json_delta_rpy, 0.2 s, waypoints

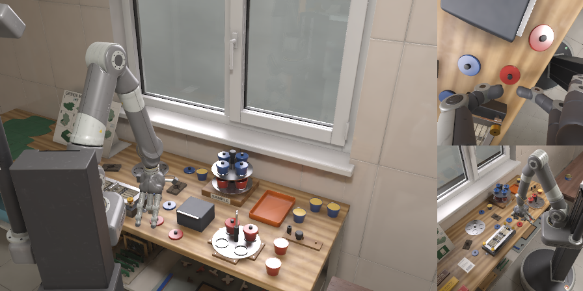R 341 -171 74, 0 0 -100, -98 17 0, 23, tips 0 -24 157, 30 122 159, 0 22 160, -30 125 157. Base. Camera -1019 -420 1098, 88 -1 -48, -1 -100 0

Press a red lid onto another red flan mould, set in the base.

{"arm": {"position": {"x": 0.8, "y": -0.6, "z": -7.1}, "rotation": {"roll": 0.0, "pitch": 0.0, "yaw": 0.1}, "thumb": {"thumb_x": 0.0, "thumb_y": -0.4, "thumb_z": 0.0}, "index": {"index_x": 0.0, "index_y": 2.8, "index_z": -2.6}, "middle": {"middle_x": 0.0, "middle_y": 0.6, "middle_z": 0.0}, "ring": {"ring_x": 0.0, "ring_y": 0.7, "ring_z": -0.3}}}
